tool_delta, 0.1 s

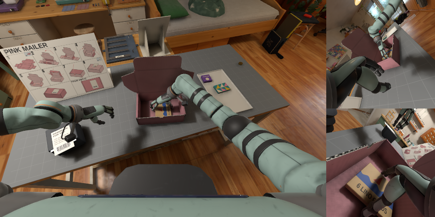R -4 610 396, -1 100 0, -100 -1 -8, 81, tips 14 -17 100, 17 92 103, 3 95 102. L -239 499 269, 14 98 11, -75 18 -63, 30, tips 13 -18 105, 18 -60 105, 4 -60 105. Base. Head 0 55. Camera 625, 0 84 54, 100 0 0

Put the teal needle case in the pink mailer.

R500500486499500500500t501501501i501504498m500500500 L500500500500500500501t500500500i500500500m500500500
